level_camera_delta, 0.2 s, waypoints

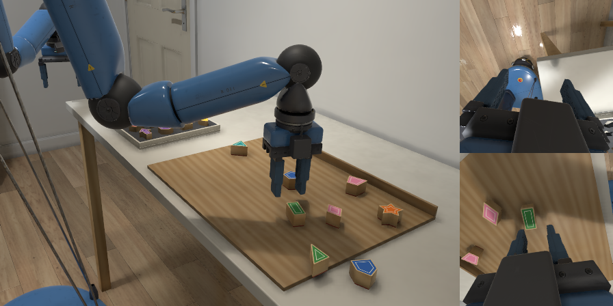R 115 391 731, 0 100 1, -97 0 -25, 37. L -543 394 1436, 0 100 0, 97 0 23, 94. Base. Camera 462, 1 41 91, 100 -2 0

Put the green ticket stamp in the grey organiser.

R514505486499504499500 L500500500 B500500500
